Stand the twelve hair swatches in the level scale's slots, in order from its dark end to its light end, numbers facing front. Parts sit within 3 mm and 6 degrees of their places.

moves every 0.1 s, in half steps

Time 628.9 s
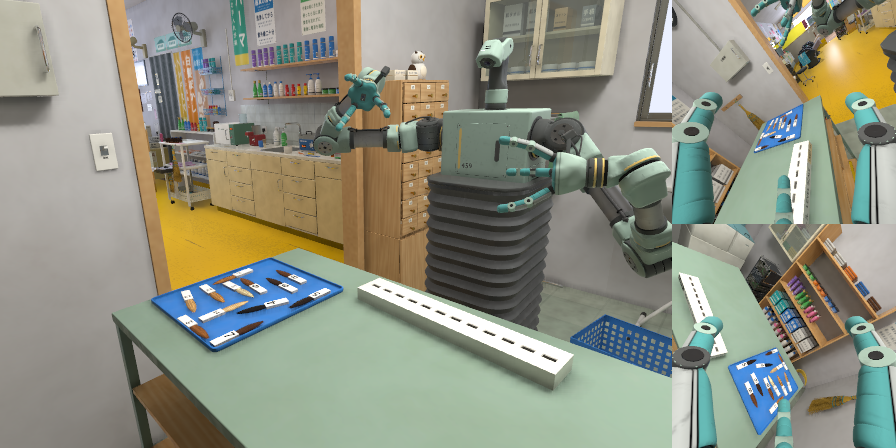C517 R515508543476529407405474516142t500418647i571541647m429541647e493538634 L592545474413507549550512586142t500582647i571459647m429459647e680594473

R502498502 L502498502
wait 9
R502492502 L502492502
R502478502e500482498 L502478502e498480498
R502458502e500464498 L502458502e498462498
R502444502e500450498 L502444502e498446498
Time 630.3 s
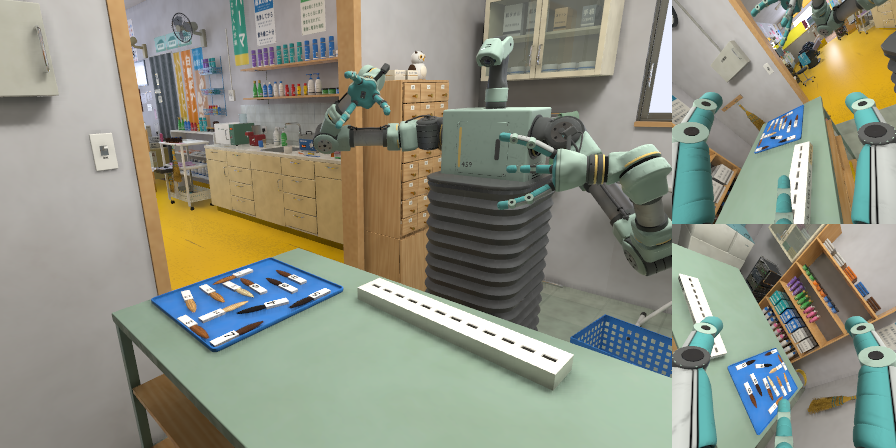C517 R515505543476529407405474516142t500418647i571541647m429541647e493535634 L592542474413507549550512586142t500582647i571459647m429459647e680591472

R502444504e500448500 L502444502e498444500
R502454504e500458500 L502454502e500454502
R502472502e500476500 L500472502e498472502
hold
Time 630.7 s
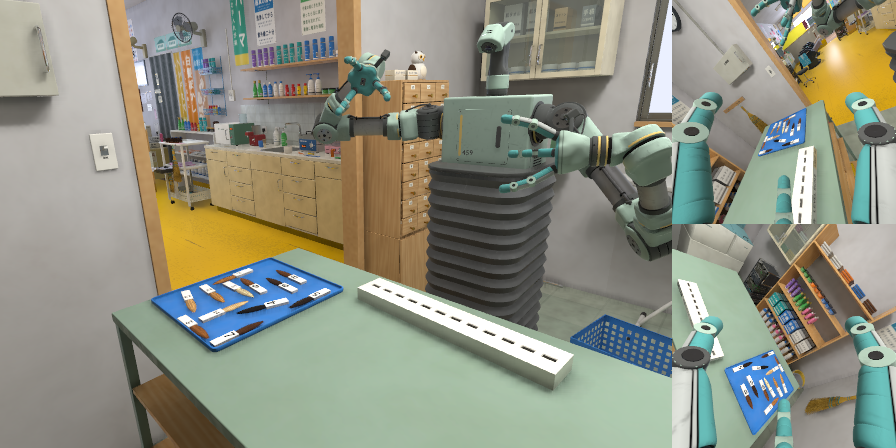C517 R515497543476529407405474516142t500418647i571541647m429541647e493527634 L592533474413507549550512586142t500582647i571459647m429459647e680583472

L500498502
hold
hold
hold
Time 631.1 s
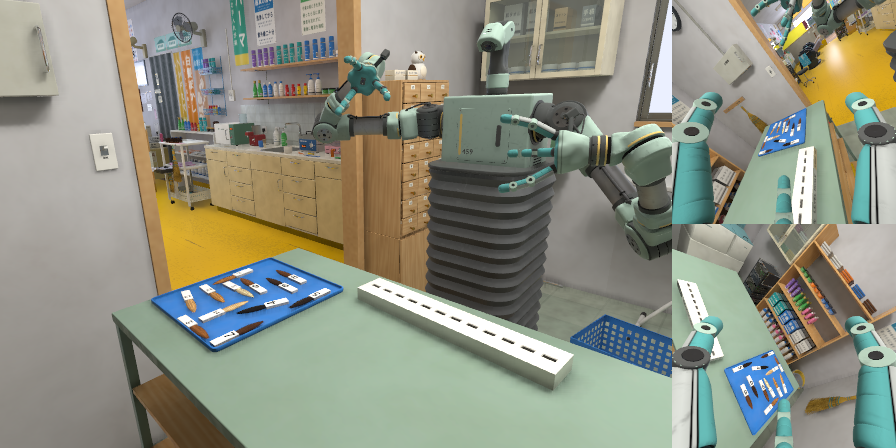C517 R515497543476529407405474516142t500418647i571541647m429541647e493526634 L592534474413507549550512586142t500582647i571459647m429459647e680583472

hold
B501498505
B504496516
B508492529
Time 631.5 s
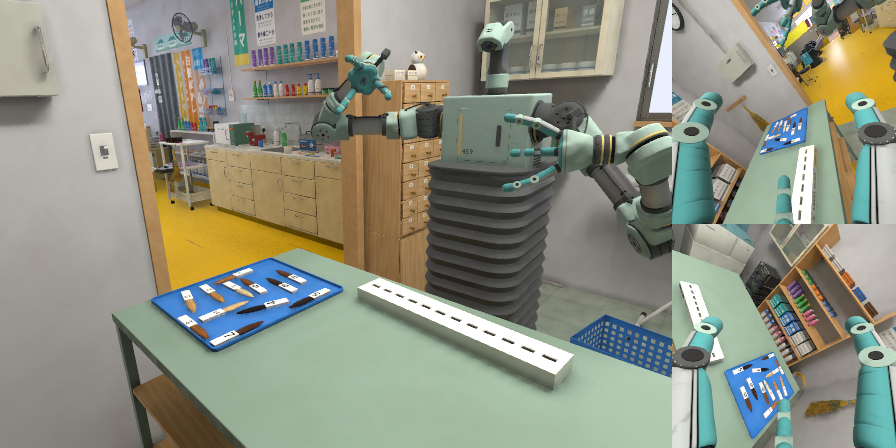C517 R516496540479529407404474514142t500418647i571541647m429541647e491526631 L595533474412507547547512587142t500582647i571459647m429459647e681583473

B511489541
B514485551
B516483561
B519481569
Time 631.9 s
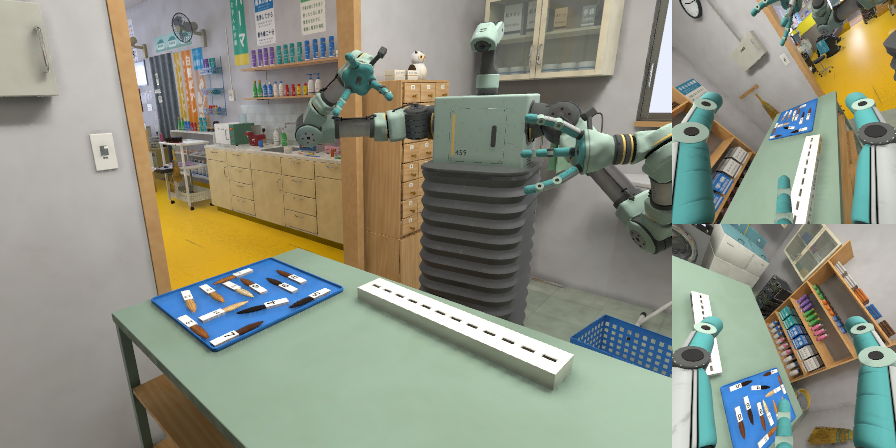C517 R514497523494529405403474499142t500418647i571541647m429541647e478527611 L603533469406507533533512594142t500582647i571459647m429459647e688583482

B520480575
B522479579
B522479581
B522478580
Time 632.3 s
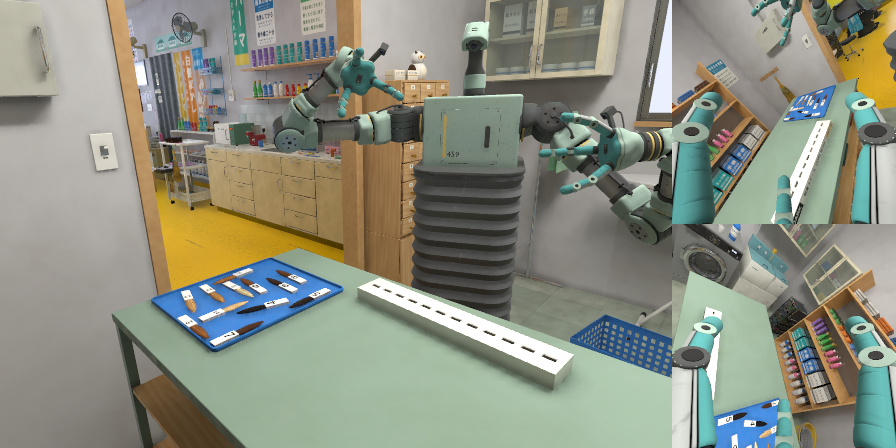C517 R519497498515529406406474477142t500418647i571541647m429541647e463526576 L617533466401507510511512599142t500582647i571459647m429459647e697583497

B521479578
B520480574
B518482568
B516484559
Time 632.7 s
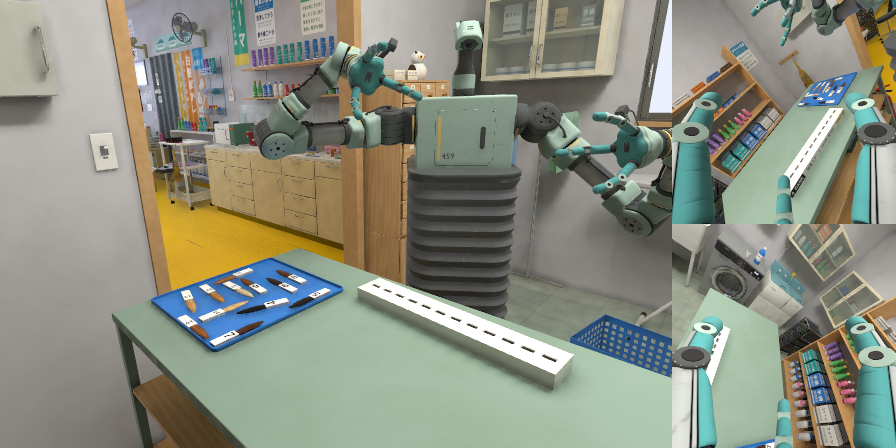C517 R527497477535529411413474458142t500418647i571541647m429541647e457526541 L630533465401507490491512599142t500582647i571459647m429459647e702583513

B513486549
B510489538
B507493527
B504496514
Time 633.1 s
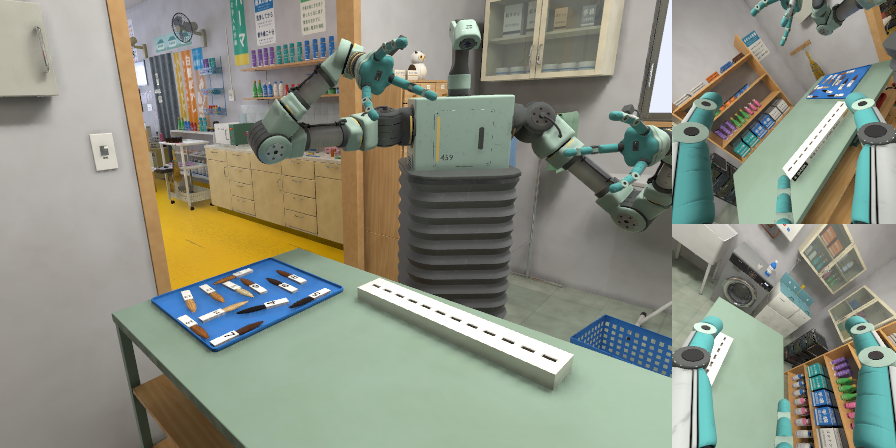C517 R533497467544529415418474449142t500418647i571541647m429541647e457526521 L637533466402507480481512597142t500582647i571459647m429459647e704583523

hold
hold
hold
hold
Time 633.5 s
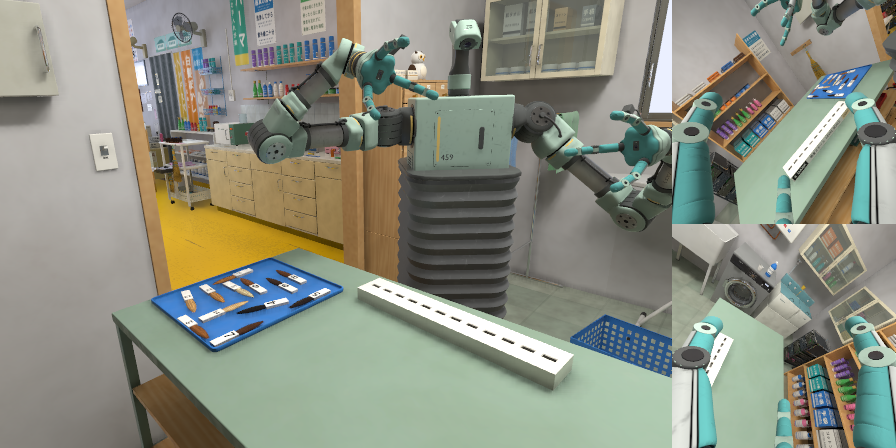C517 R534496467544529415418474449142t500418647i571541647m429541647e457526520 L637533467402507479480512597142t500582647i571459647m429459647e704583523

hold
R496504500500500504500t500505500i496498500m504498500 L498498502506502503500t500495500i495503500m505503500
R494510499501498508500t500512500i490494500m510494500 L499498508513506507500t500488500i489506500m511506500
R486524499504496518500t500511500i490494500m510494500 L497496514527510514500t500488500i490506500m510506500
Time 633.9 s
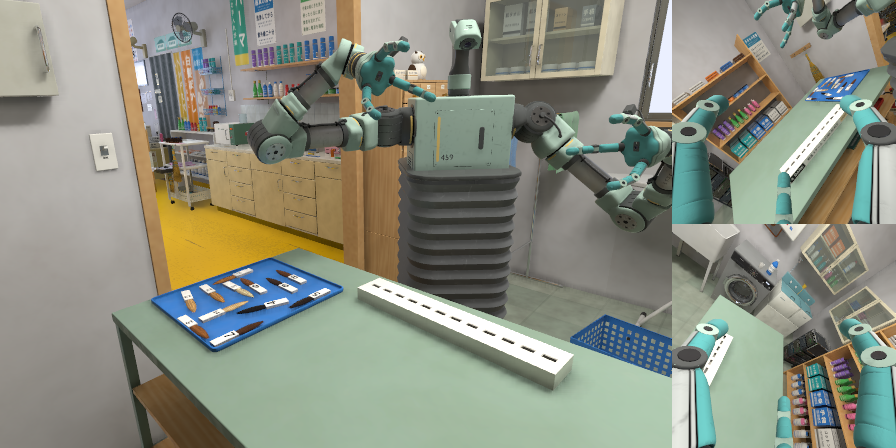C517 R533498466543531415419472449131t500427647i564537647m436537647e456526520 L637533467402506482482507598130t500573647i563464647m437464647e703583523

R480536496504494528500t500509499i491495499m509495499 L496496518542516520500t500491500i491505500m509505500
R465552493505490540500t500506500i491495500m509495500 L496496524563524529500t500494500i490506500m510506500
R453566490506486548500t500505500i490494500m510494500 L496496526577532536500t500495500i490506500m510506500
R437584491513480553500t500506500i490494500m510494500 L500494528590540540500t500495500i491505500m509505500
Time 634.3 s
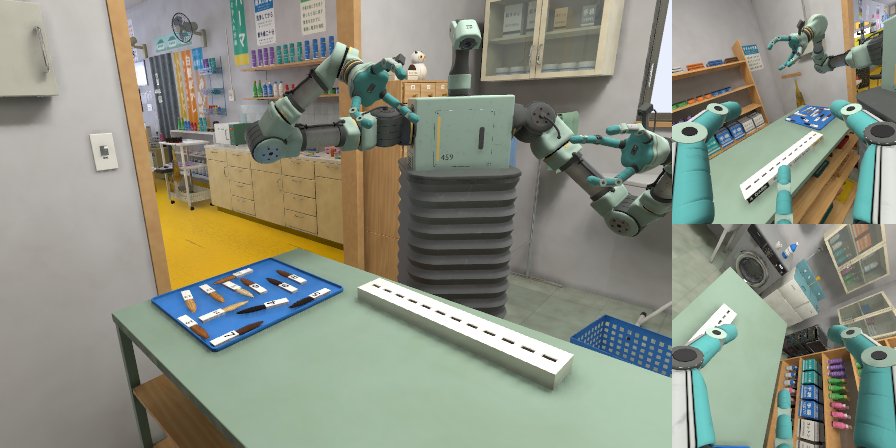C517 R527508465540543419431456443107t500435647i552530647m448530647e453527527 L636533471400493496498468595107t500565647i552470647m448470647e700586523

R429598494519474553500t500507500i490494500m510494500 L502492528596544542500t500493500i490505500m510505500e450540500
R428612498526468544500t500508500i490494500m510494500 L506492524600550540500t500492500i490506500m510506500
R432622502533462529500t500508500i490494499m510494499 L508494519602552539500t500492500i490506500m510506500
R442626503537462505500t500508500i490494495m510494495 L509496513602556537500t500492500i490506500m510506500
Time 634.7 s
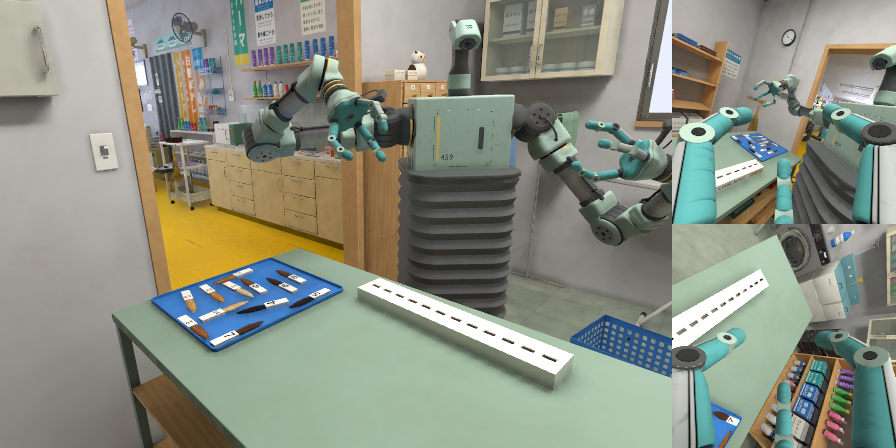C517 R515528464541565436455453424082t500445647i540523646m460523646e448529541 L637531475407466512535425557083t500555647i540477647m460477647e692593524

R454628502541464482500t500508500i490494491m510494491 L509498507601556535500t500492500i490506500m510506500
R465624493540476456500t500509500i488493487m512493487 L508500499601558531500t500491500i489506500m511506500
R470616480539492436500t500511495 L507504491601558529500t500490500i489506500m511506500
R471606464534516423500t500512492i496498495m503498495 L505508484601560529500t500488500i489506500m511506500
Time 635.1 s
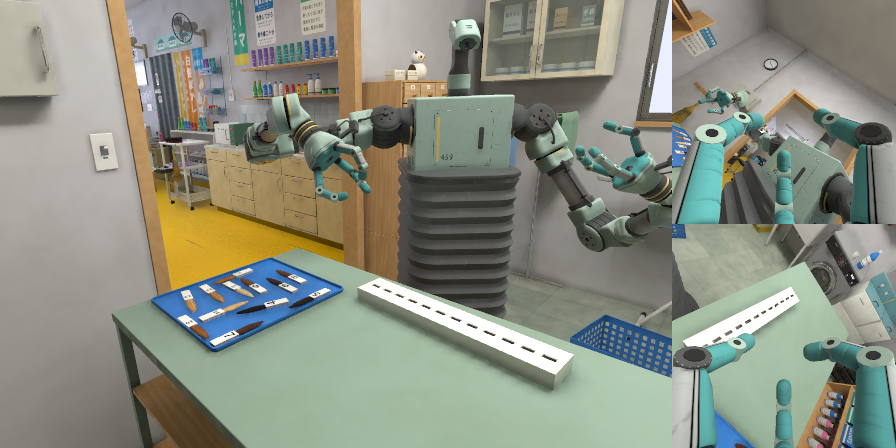C517 R509550463566563458458484411054t500457644i527515633m473515633e446533550 L639531474421441513559420491057t500544647i528484647m472484647e685599528

R468598453531536417500t500512489i498499499m501499499e504556526 L500510478603558529500t500488500i495503500m505503500
R465594447529552419500t500511492i497499499m503499499e508566523 L496512474603558527500t500487500i495503500m505503500
R465592447530562423500t500510498i490494495m510494495e512576523 L493514470603558527500t500487500
R468592453530568427500t500499501i500500499m501500500 L491518467603558527500t500494498i490506496m511506496
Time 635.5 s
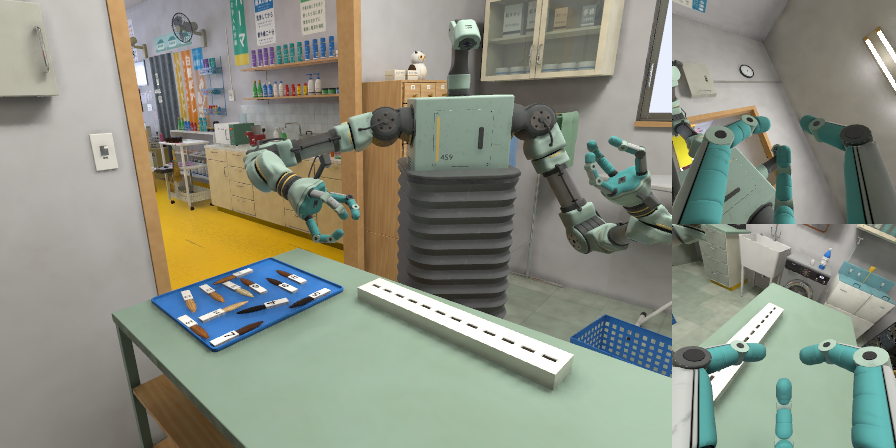C517 R503566453575536445435525428036t500471636i521512631m478512631e447543555 L638533469434425496555455430037t500528647i522487647m478487647e682603535

R471590460530570427500t500499497i503502501m498501501 L491520463603558529500t500497500i499501500m501501500
R469584469528574427500t500500496i504503502 L488520459603558529500t500498500
R468576479526576428500t500501498i503501501 L486522457601556531500
R463564489522578428500t500501499 L482522457601554533500i502499500m498499500
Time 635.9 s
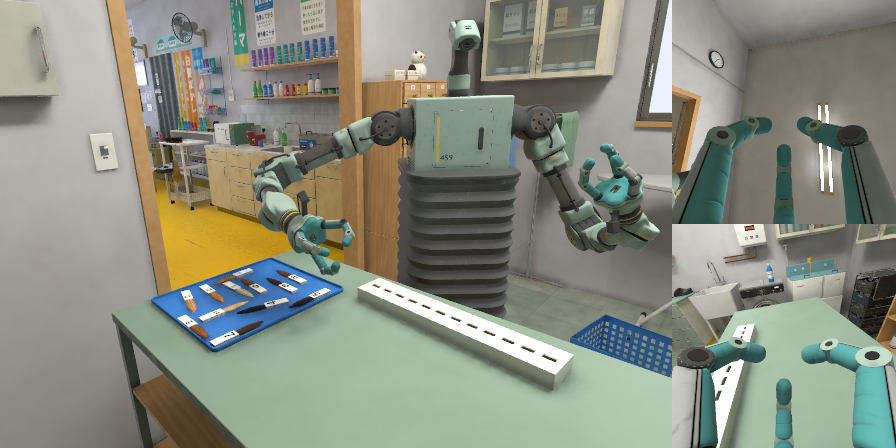C517 R497580446557518420432565466043t500470633i525515632m475514632e451557561 L636537461442424470529516405033t500525647i521488647m479488647e685604543

R458552498518578428500 L480524456601554535500
R448540504514580431500 L478524456602552537500
R439528511510580433500 L476526454604550537500
R429520520509580437500 L474528454604548537500
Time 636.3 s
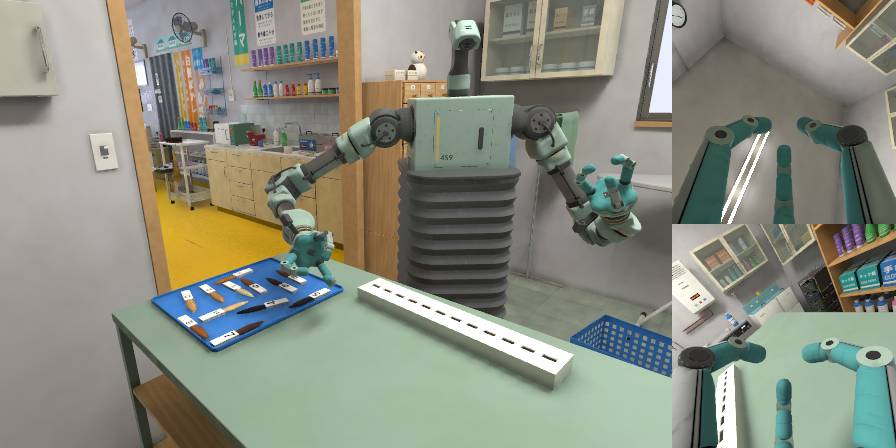C517 R486587446521509403458591500043t500470633i526515632m475515632e457569570 L632541452444438445492570429034t500525647i522488646m479488646e692600545

R424514529509580441500e541556537 L470528454604546537500
R421514537511580445500 L466530457603542535500
R422516545516578448500 L465530461605540533500
R424520553520576450500 L465534467607536531500
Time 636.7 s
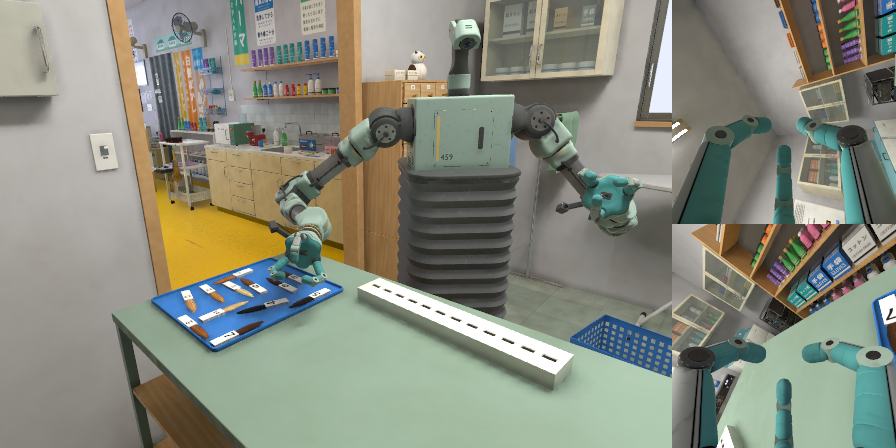C517 R472590453479517404495598519043t500470633i526515632m475515632e463578576 L626548444438465429462592488034t500525647i522488646m479488646e701592539

R431522558524570452500 L465536471609534529500
R441526561532564455500 L466534477609528527500
R451526564539556459500 L466534483611524525500
R463526565547544462500 L469532491612518522500
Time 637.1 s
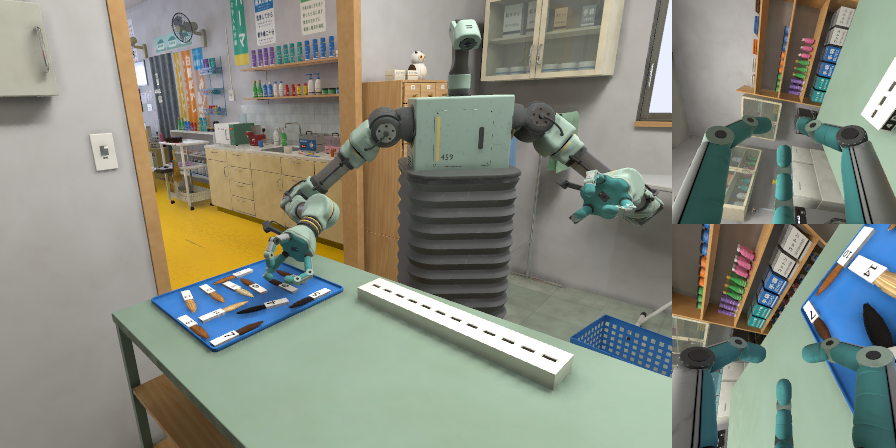C517 R461596464454543423530590532043t500470633i526515632m475515633e467582576 L619555439429501429451571550034t500525647i522488646m479488646e708580527

R472522567551534463500 L472532496614512522500
R476520568555522463500 L476528500614506520500
R480520572557516463500e462454473 L476526506616500516500
R485528578559510461500e454440482 L477524510615496512500
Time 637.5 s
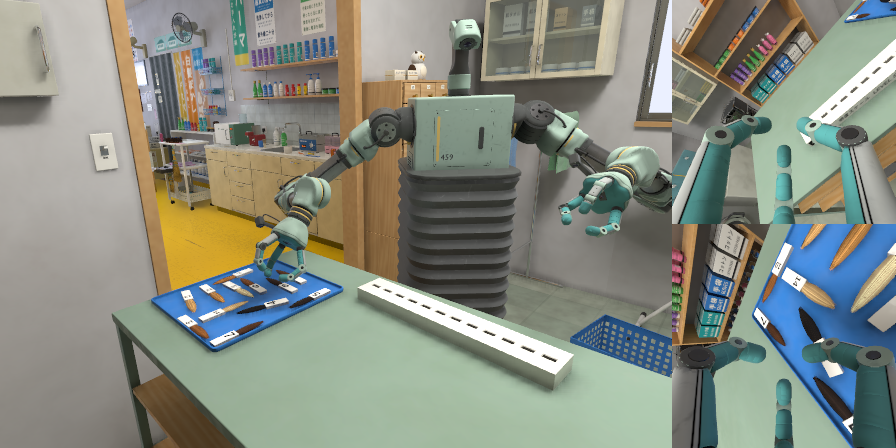C517 R457601476458574448554567552043t500470633i526514632m475515633e463578572 L615562439425536445448517583034t500525647i522488646m479488646e710567514

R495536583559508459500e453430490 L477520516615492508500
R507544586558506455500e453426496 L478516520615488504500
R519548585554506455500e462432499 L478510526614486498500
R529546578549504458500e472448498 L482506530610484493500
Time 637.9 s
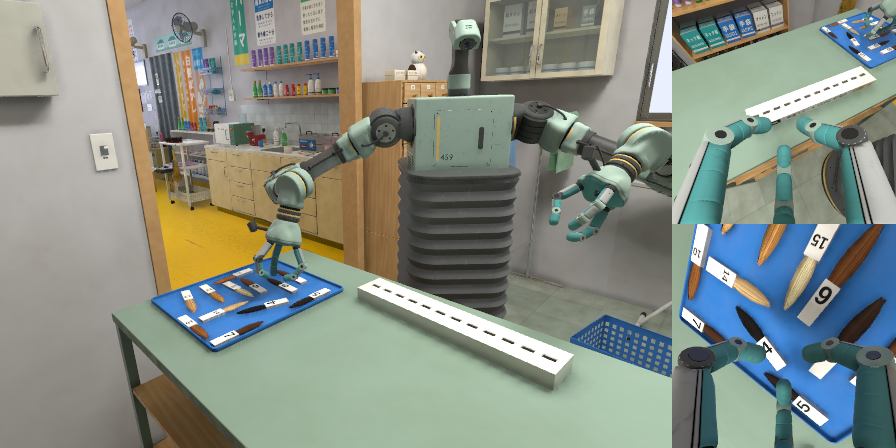C517 R458610491478595478569531566043t500470633i526514632m475515633e456567571 L611566443427563475442461571034t500525647i522488646m479488646e707554500

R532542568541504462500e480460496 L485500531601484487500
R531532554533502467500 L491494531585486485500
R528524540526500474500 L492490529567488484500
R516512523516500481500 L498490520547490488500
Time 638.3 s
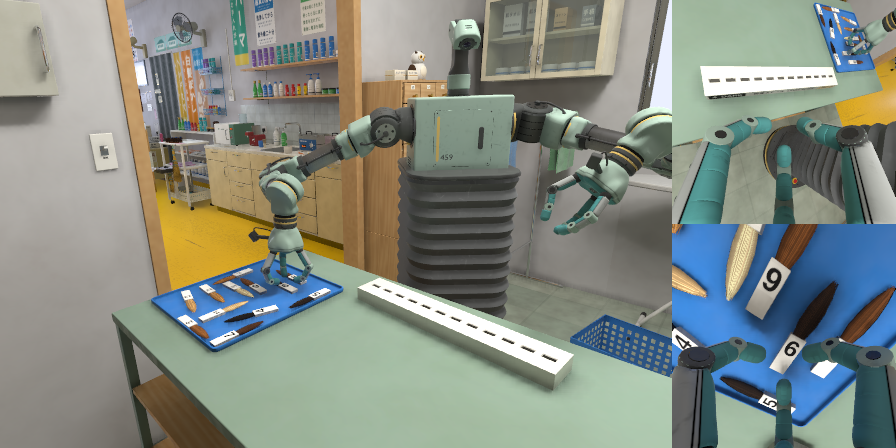C517 R464616500496600497572505569043t500470633i526514632m475515633e453561571 L609566448434575503432438540034t500525647i522488646m479488646e701542490

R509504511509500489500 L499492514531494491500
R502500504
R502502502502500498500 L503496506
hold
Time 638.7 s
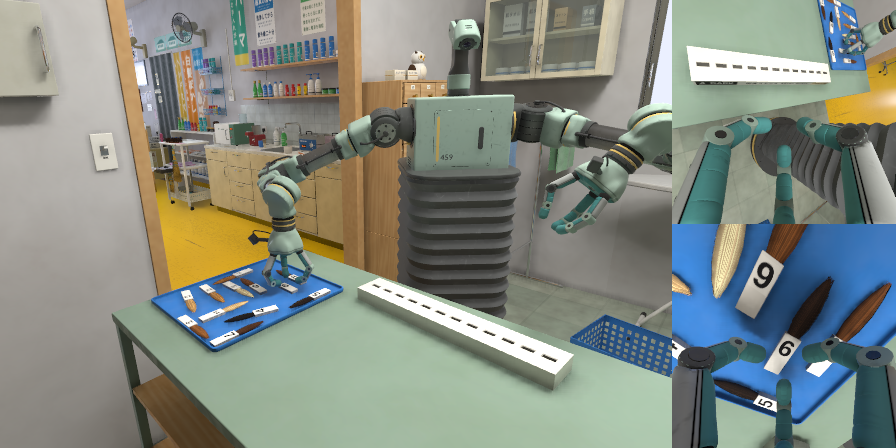C517 R464617501500600500573500569043t500470633i526514632m475515633e452560570 L609565450436576509430437533034t500525647i522488646m479488646e699539488

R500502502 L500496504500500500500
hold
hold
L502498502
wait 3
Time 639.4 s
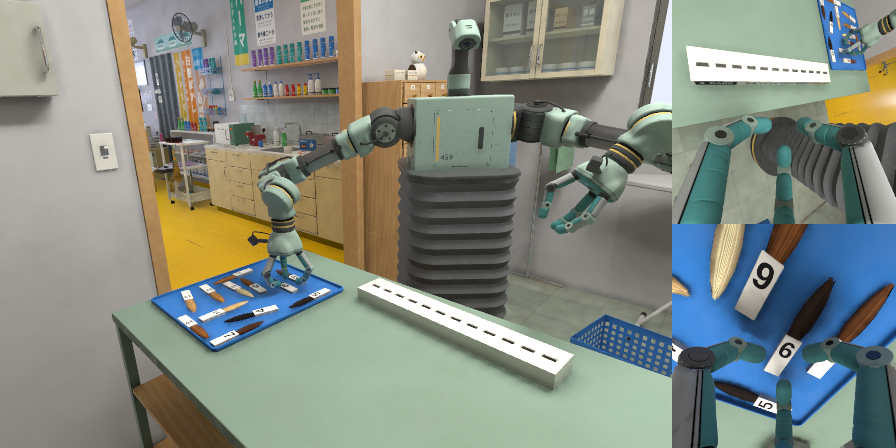C517 R464618501500600500573500569043t500470633i526514632m475515633e453560570 L609565450436576509430437533034t500525647i522488646m479488646e699539488

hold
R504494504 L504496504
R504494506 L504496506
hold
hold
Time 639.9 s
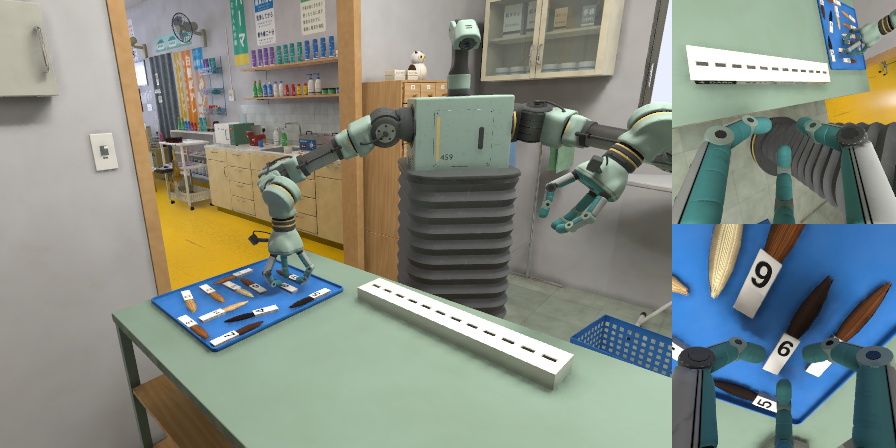C517 R464617501500600500573500569043t500470633i526514632m475515633e452560571 L609565450436576509430437533034t500525647i522488646m479488646e699538488

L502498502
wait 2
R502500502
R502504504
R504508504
